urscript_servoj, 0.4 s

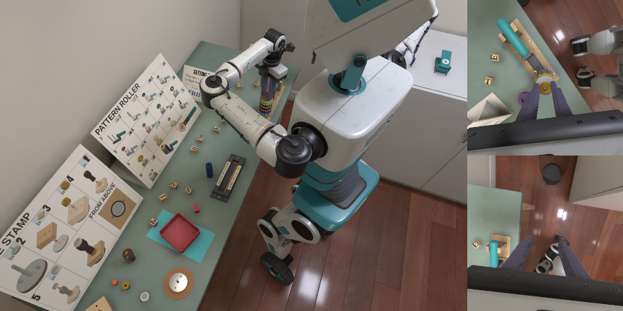R joints 119 85 -110 128 -83 95 -70, 325 -360 968, 0 0 -100, -92 -39 0, 62. L joints 90 0 -88 89 -90 92 -6, 386 -79 936, 0 0 -100, -100 9 0, 27. Torso joints 355. Base. Camera -157 666 1859, 39 -39 -83, -71 -70 0
servoj([2.0811, 1.4860, -1.9237, 2.2362, -1.4434, 1.6664, -1.2189]) # right
rq_move(132) # right
servoj([1.5735, 0.0010, -1.5276, 1.5529, -1.5685, 1.6114, -0.1074]) # left
rq_move(202) # left
set_torso([0.355])
set_base([0.000, 0.000, 0.0000])

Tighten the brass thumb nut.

servoj([1.5745, -0.0020, -1.5289, 1.5473, -1.5655, 1.6132, -0.9790]) # left
rq_move(255) # left
